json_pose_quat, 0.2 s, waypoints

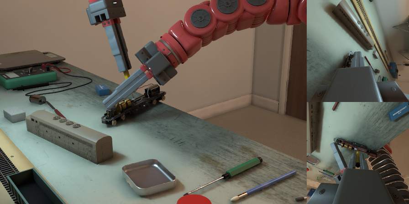R 584 -243 952, -12 26 -96, -82 -56 -6, 10. L 654 -186 899, 79 -22 -57, 43 -45 78, 0. Camera 991 447 1140, -54 -78 -32, -82 58 -3
{"right": {"position": [0.584, -0.243, 0.952], "rotation": [0.091, -0.877, 0.458, 0.114], "gripper": 0.010}, "left": {"position": [0.654, -0.186, 0.899], "rotation": [0.321, 0.782, 0.415, 0.335], "gripper": 0.000}}

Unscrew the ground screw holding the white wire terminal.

{"right": {"position": [0.585, -0.244, 0.954], "rotation": [0.092, -0.877, 0.457, 0.114], "gripper": 0.001}, "left": {"position": [0.653, -0.186, 0.898], "rotation": [0.320, 0.783, 0.416, 0.334]}}
